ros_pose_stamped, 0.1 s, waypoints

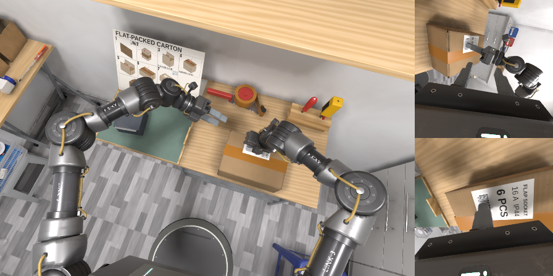R 617 -148 129, 13 23 -96, -8 -97 -24, 0. L 629 -4 282, -7 -88 -47, -3 -47 88, 50. Base. Camera 290 -35 1046, 33 7 -94, 23 -97 1
right_pose: {position: {x: 0.6172, y: -0.1480, z: 0.1289}, orientation: {x: -0.990, y: 0.046, z: -0.059, w: 0.121}}
right_gripper: {position: 0.0000}
left_pose: {position: {x: 0.6290, y: -0.0036, z: 0.2817}, orientation: {x: 0.857, y: -0.033, z: -0.020, w: 0.513}}
left_gripper: {position: 0.0500}
base: {forward: 0.0000, left: 0.0000, turn_left: 0.000}

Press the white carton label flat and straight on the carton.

right_pose: {position: {x: 0.6174, y: -0.1562, z: 0.1667}, orientation: {x: -0.990, y: 0.046, z: -0.055, w: 0.119}}
right_gripper: {position: 0.0190}
left_pose: {position: {x: 0.6295, y: -0.0043, z: 0.2811}, orientation: {x: 0.854, y: -0.034, z: -0.018, w: 0.518}}
